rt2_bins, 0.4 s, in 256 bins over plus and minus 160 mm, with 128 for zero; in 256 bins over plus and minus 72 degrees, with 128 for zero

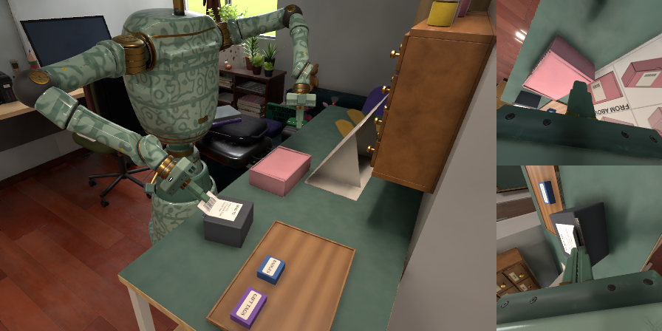R 457 -367 97, 76 21 -61, -59 -15 -79, 0. L 513 145 151, 22 -41 -88, 87 49 -1, 0. Base. Camera 925 -890 629, -45 73 -52, 84 54 2

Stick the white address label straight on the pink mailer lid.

0 131 129 160 128 128 128 255 128 128 128 128 128 128 255 128 128 128
